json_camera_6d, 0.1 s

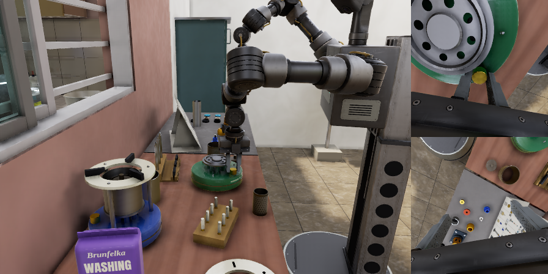R 163 -256 1378, 0 95 31, -80 19 -57, 110. L 105 119 1119, 0 95 31, 100 -3 9, 27. Base. Camera 542, 0 -95 -31
{"right": {"position": [0.163, -0.256, 1.378], "rotation": [0.599, 0.254, -0.759, -0.801, 0.186, -0.569], "gripper": 0.110}, "left": {"position": [0.105, 0.119, 1.119], "rotation": [-0.091, -0.311, 0.946, 0.996, -0.031, 0.085], "gripper": 0.027}, "base": [0.000, 0.000, 0.000]}

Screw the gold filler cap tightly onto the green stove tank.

{"right": {"position": [0.163, -0.256, 1.378], "rotation": [0.599, 0.254, -0.759, -0.801, 0.186, -0.569], "gripper": 0.110}, "left": {"position": [0.105, 0.119, 1.118], "rotation": [-0.081, -0.313, 0.946, 0.997, -0.028, 0.076], "gripper": 0.024}, "base": [0.000, 0.000, 0.000]}
